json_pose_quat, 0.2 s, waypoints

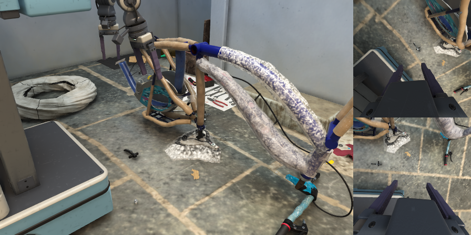R 531 -294 557, 21 -9 -97, -1 -100 9, 80. L 582 77 524, -2 2 -100, 85 -52 -2, 50. Camera -9 -1069 889, 57 68 -47, 76 -65 -1
{"right": {"position": [0.531, -0.294, 0.557], "rotation": [0.047, 0.993, 0.000, 0.108], "gripper": 0.080}, "left": {"position": [0.582, 0.077, 0.524], "rotation": [0.013, -0.873, -0.488, 0.002], "gripper": 0.050}}

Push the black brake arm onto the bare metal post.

{"right": {"position": [0.545, -0.300, 0.565], "rotation": [0.054, 0.990, 0.000, 0.128]}, "left": {"position": [0.604, 0.056, 0.507], "rotation": [-0.012, -0.749, -0.662, 0.016], "gripper": 0.044}}
